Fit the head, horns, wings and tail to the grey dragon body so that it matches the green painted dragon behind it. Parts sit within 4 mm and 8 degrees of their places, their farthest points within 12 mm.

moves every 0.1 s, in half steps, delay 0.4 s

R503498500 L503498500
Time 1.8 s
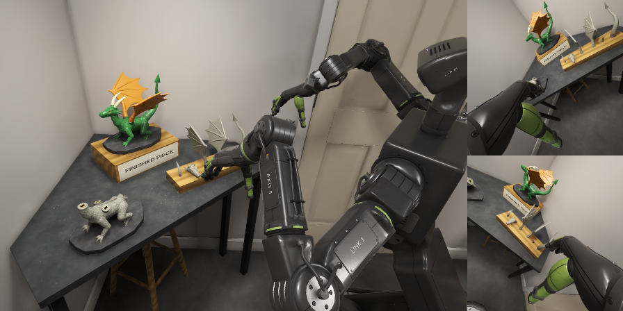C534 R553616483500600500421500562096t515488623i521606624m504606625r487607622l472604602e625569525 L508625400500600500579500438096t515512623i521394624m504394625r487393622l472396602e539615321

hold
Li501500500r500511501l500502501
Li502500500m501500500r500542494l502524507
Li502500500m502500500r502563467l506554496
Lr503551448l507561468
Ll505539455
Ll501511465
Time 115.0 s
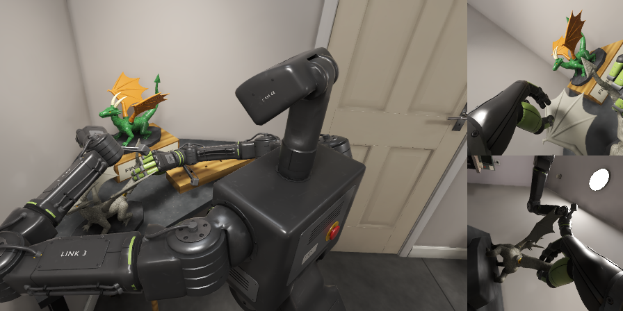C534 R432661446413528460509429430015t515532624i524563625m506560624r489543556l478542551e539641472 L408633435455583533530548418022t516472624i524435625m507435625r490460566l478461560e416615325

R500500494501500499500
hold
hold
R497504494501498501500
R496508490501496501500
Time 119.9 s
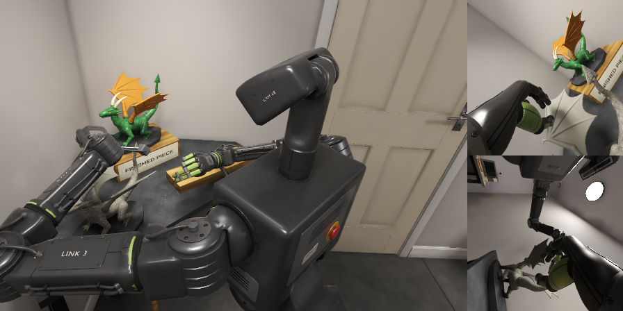C534 R466660446413528459511430429032t515523624i523571625m506571626r490540566l479539559e573639480 L408633435455583533530548418022t516472624i524435625m507435625r490460566l478461560e416615325

done
